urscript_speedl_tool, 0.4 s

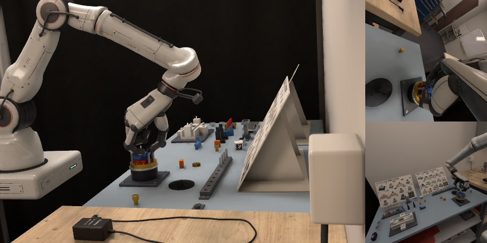R -139 330 1269, -10 93 34, -90 6 -43, 3, tips 25 49 155, 26 85 157, 9 61 103, -14 57 90, -30 56 82. Base. Camera 424, -2 19 98, 100 9 0

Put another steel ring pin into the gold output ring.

speedl(in_tool([-0.009, -0.002, -0.020, 0.00, 0.00, 0.00]), a=5)
rq_move(250)
set_thumb([0.000, 0.000, 0.000])
set_index([0.000, 0.000, 0.000])
set_middle([-0.001, 0.000, 0.004])
set_ring([0.000, -0.002, 0.004])
set_little([-0.001, 0.002, 0.004])
set_base([0.000, 0.000, 0.000])
